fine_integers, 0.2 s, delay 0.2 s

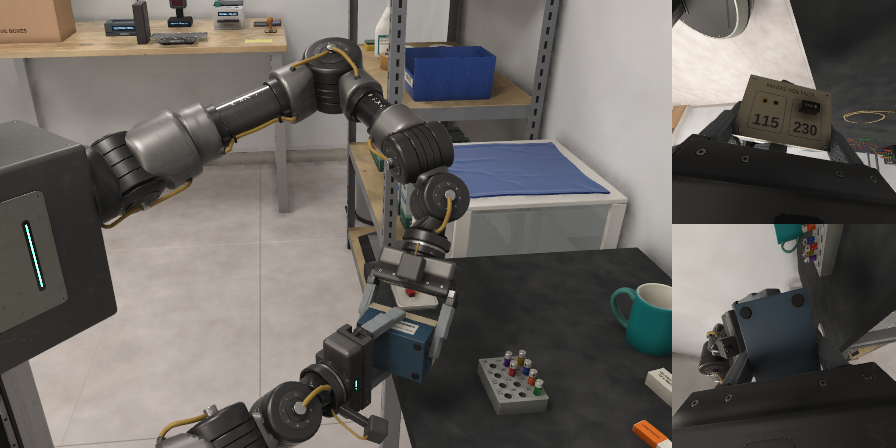R 484 388 115, 9 100 0, 0 0 -100, 70. L 490 388 120, 13 -66 -74, 98 19 0, 100. Camera 858 -209 665, -56 69 -46, 78 63 0
48381,38810,11489,-15663,699,-752,7003,48968,38764,12013,15911,19323,-6144,9997

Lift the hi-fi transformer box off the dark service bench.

48303,38792,11457,-15678,722,-728,6001,48892,38748,12176,15915,19344,-6175,10997
